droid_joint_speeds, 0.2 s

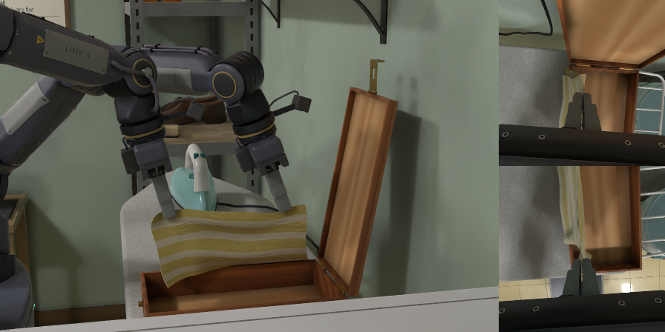R joints -41 13 -13 107 -24 60 38, 416 -102 1047, 24 1 -97, 0 -100 0, 2. L joints -35 58 6 46 -34 75 44, 605 -102 1046, 34 0 -94, 0 -100 0, 2. Torso joints 487. Base. Camera 333 -1200 1371, 19 96 -23, 98 -19 -1

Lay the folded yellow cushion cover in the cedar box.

[0.25, 0.01, -0.13, 0.38, -0.09, -0.52, -0.16, 1.00, -0.08, 0.29, -0.05, -0.01, -0.02, -0.22, 0.18, 0.99, 0.000, 0.000, 0.000, 0.00]
